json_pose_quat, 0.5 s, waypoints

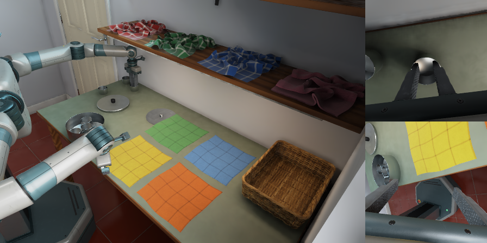R 359 -444 948, 11 60 -79, -16 -78 -61, 128. L 790 309 805, 0 0 -100, 28 -96 0, 32. Base. Camera 229 -1222 1647, 44 68 -58, 85 -52 4
{"right": {"position": [0.359, -0.444, 0.948], "rotation": [0.321, -0.942, 0.092, -0.025], "gripper": 0.128}, "left": {"position": [0.790, 0.309, 0.805], "rotation": [0.000, 0.990, 0.142, -0.001], "gripper": 0.032}, "base": [0.000, 0.000, 0.000]}

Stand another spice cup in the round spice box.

{"right": {"rotation": [0.321, -0.943, 0.088, -0.023]}, "left": {"position": [0.769, 0.275, 0.845], "rotation": [0.001, 0.991, 0.136, 0.002], "gripper": 0.040}}
